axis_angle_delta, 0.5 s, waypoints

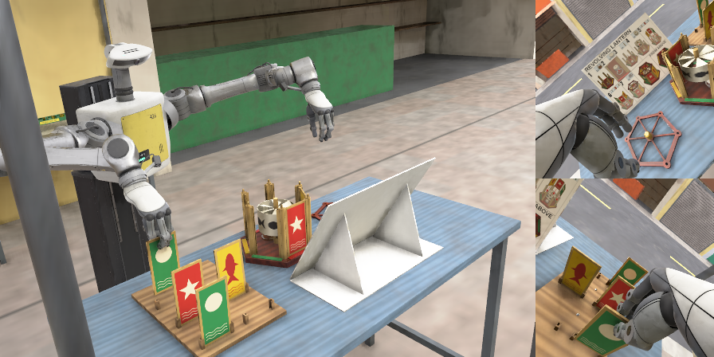R 602 -525 183, 0 0 -100, 92 -39 0, 0, tips 17 41 134, 26 56 136, 8 57 135, -11 43 65. L 725 178 252, 0 0 -100, -82 57 0, 40, tips 14 -23 134, 26 -78 135, 7 -79 135, -11 -43 71. Base. Camera 1340 -1319 728, -45 82 -36, 89 46 -7

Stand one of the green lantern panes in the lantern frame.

right position: 0.1 0.0 0.9; rotation: 0.39 -0.26 0.88 0.2; thumb: 0.2 1.3 -0.5; index: -0.2 -0.8 -0.3; middle: -0.1 -0.6 -0.3; ring: 0.0 0.1 -0.3
left position: 0.0 0.0 0.0; gripper: 4.0; thumb: 0.0 0.1 0.0; index: 0.0 0.0 0.0; middle: 0.0 0.0 0.0; ring: 0.0 0.0 0.0
base: -0.1 0.0 0.0
